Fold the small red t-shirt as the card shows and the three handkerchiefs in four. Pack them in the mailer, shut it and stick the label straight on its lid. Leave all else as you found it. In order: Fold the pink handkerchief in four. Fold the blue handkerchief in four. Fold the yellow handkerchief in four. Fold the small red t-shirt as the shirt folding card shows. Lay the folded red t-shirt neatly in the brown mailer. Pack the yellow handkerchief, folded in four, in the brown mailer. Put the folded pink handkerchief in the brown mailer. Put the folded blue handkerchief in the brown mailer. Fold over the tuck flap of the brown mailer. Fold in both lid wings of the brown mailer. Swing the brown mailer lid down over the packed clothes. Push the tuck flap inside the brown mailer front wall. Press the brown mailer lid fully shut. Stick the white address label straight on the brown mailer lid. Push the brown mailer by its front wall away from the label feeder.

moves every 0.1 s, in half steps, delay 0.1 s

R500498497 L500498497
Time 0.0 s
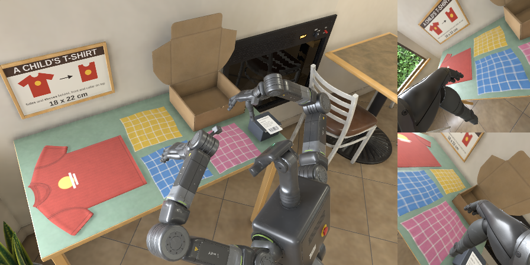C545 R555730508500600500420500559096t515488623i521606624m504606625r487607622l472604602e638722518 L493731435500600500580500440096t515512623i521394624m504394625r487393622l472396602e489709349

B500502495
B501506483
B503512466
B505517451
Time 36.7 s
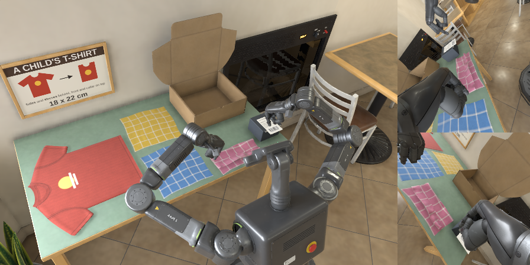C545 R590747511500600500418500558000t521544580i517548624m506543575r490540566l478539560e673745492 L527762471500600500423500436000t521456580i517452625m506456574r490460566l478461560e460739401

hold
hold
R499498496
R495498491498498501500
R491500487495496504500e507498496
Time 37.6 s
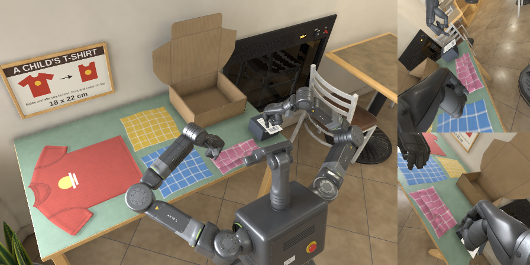C545 R587748507495600493415500553000t521544580i517548624m506543575r490540566l478539560e674745492 L527761471500600500423500436000t521456580i517452625m506456574r490460566l478461560e460739401

R470504460479488516500e506506498
R469500455475488517500e506504498
R467494449472486519500e502502499
R467490447466486522500e506506498 L499498496
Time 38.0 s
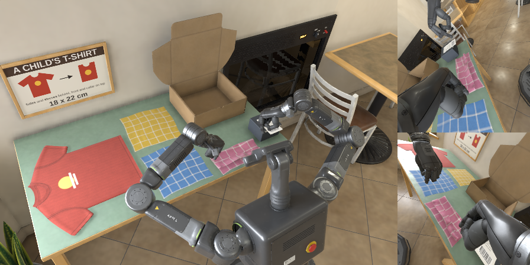C545 R580748498486596475411498545000t521544580i517548624m506543575r490540566l478539560e674745491 L527762471500600500423500436000t521456580i517452625m506456574r490460566l478461560e460739401

R467484444463488524500e507506496
R467478444459490525500e507506496
R468468448454494527500e507506496
R469460452448496529500e509506495
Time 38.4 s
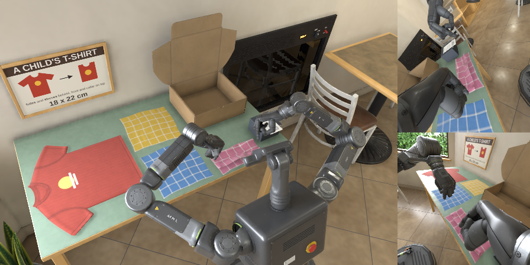C545 R573744485473581448408494539000t521544580i517548624m506543575r490540566l478539560e676746490 L527762471500600500423500436000t521456580i517452625m506456574r490460566l478461560e460739401

R470452460444500530500e509508495
R472444471440504531500e510508494
R474440485436508530500e510506494
R477436504431512528500e510506494
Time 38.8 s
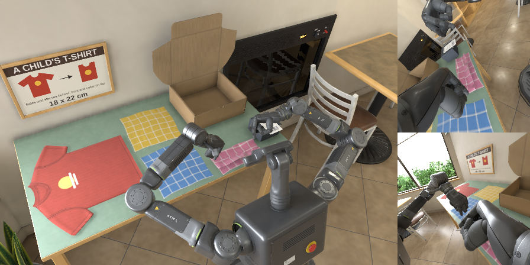C545 R566732477457545421410491543000t521544580i517548624m506543575r490540566l478539560e678747489 L527762471500600500423500436000t521456580i517452625m506456574r490460566l478461560e460739401

R478436524427518526500e506504495
R481442545425524523500e506508495
R484454567419528520500e510508494
R490470586417532517500e509506492
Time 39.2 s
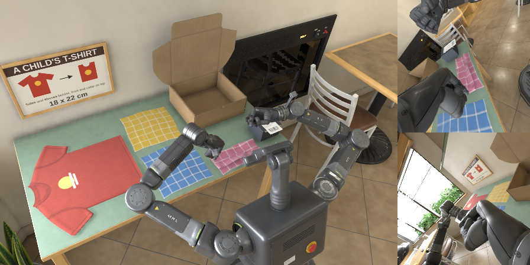C545 R561718484442491419419503558000t521544580i517548624m506543575r490540566l478539560e680748487 L527762471500600500423500436000t521456580i517452625m506456574r490460566l478461560e460739401

R491484590417532511500e506504495
R491494572422528507500e503504497
R485502547426522503500e497502503
R481512527431518497500
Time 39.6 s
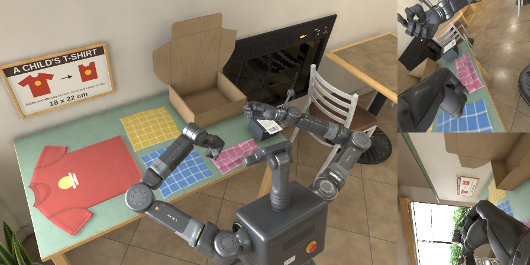C545 R558713503430446453431535563000t521544580i517548624m506543575r490540566l478539560e681749487 L527762471500600500423500436000t521456580i517452625m506456574r490460566l478461560e460739401

R479528516431516491500
R480550507430514484500e491498505
R480570499432512477500e492500507
R483592483431508467500e491494505
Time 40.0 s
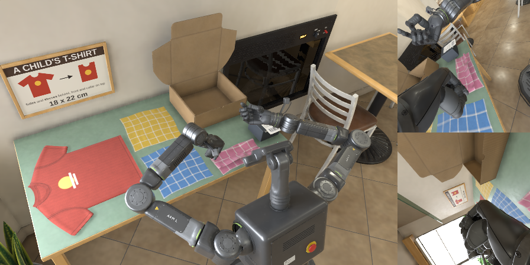C545 R554722508422438492442568544000t521544580i517548624m506543575r490540566l478539560e680749487 L527761470500600500423500436000t521456580i517452625m506456574r490460566l478461560e460739401

R487604466433506460500e492496507
R495612449438502456500
R507618438437500452500
R522604455425512454500
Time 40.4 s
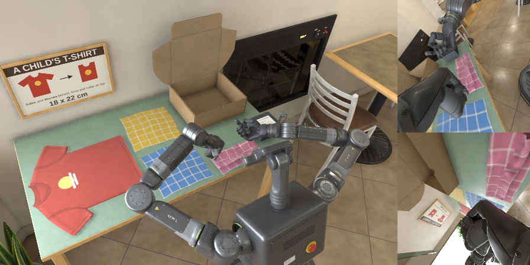C545 R552746502407467519468595505000t521544580i517548624m506543575r490540566l478539560e679748488 L527762471500600500423500436000t521456580i517452625m506456574r490460566l478461560e460739401

R530576498413532461500
R533540538414550474500
R533520551419558483500e484496512
R535510544422558486500e484500512
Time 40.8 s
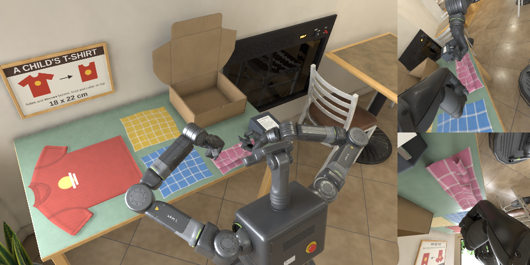C545 R558762504414511549484587453000t521544580i517548624m506543575r490540566l478539560e677746490 L527762471500600500423500436000t521456580i517452625m506456574r490460566l478461560e460739401

R536506532426556488500e485500510
R537502521431556488500e487498509
R536500511436554487500e487498509
R534496502439550487500e485502510
